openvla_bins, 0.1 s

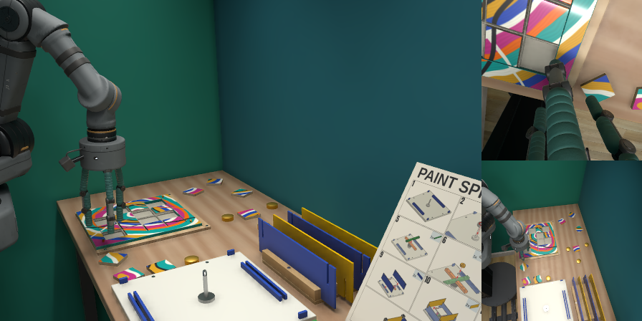R -315 143 1222, -2 96 28, 100 4 -5, 68. Base. Camera 522, -5 -96 -27

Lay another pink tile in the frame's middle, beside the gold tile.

137 134 110 129 154 135 135 128 128 128
